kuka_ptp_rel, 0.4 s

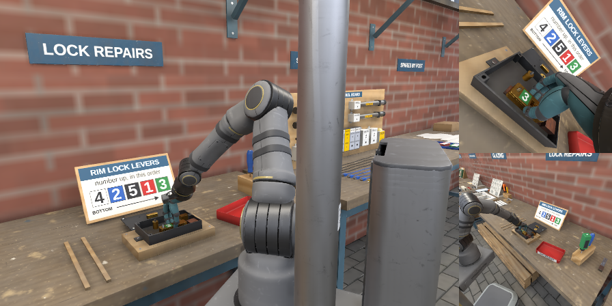R joints 78 28 55 120 -77 17 61, 465 -199 942, 0 0 -100, 91 -43 0, 24, tips 13 21 104, 20 58 105, 6 57 106. Torso joints 573. Base. Camera -140 523 1352, 47 -86 -20, -88 -47 -3

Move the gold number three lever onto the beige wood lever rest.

PTP_REL {A1 4.49, A2 -1.08, A3 5.19, A4 -0.20, A5 6.74, A6 1.80, A7 -6.64}
GRIP(9.2)
